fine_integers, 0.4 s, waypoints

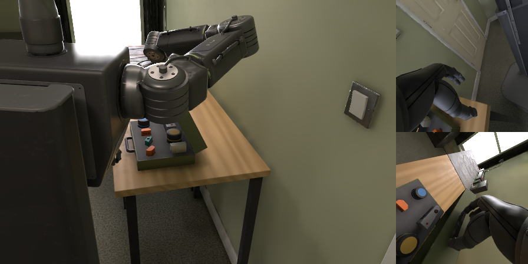R 592 -141 1058, 12 -33 -94, 95 32 1, 37, tips 12 6 105, 13 73 106, 5 38 53, -8 35 47, -18 35 43. L 279 -1 937, 3 -5 -100, 45 89 -3, 59, tips 13 -4 105, 20 -75 105, 5 -75 106, -9 -34 56, -18 -33 50. Base. Camera -505 -296 1485, 87 3 -49, 5 -100 4
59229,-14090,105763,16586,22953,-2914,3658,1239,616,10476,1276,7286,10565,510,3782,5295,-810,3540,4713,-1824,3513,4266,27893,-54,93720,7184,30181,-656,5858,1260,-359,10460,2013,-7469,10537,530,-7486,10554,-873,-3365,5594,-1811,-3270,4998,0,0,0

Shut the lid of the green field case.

56569,-6123,100128,16582,23019,-2887,2146,1469,2882,10202,1477,4982,10293,512,3787,5291,-816,3554,4694,-1771,3434,4320,27917,-63,93733,7184,30180,-657,5829,1265,-351,10459,2010,-7488,10536,526,-7504,10556,-879,-3346,5525,-1785,-3271,4944,5,-24,2
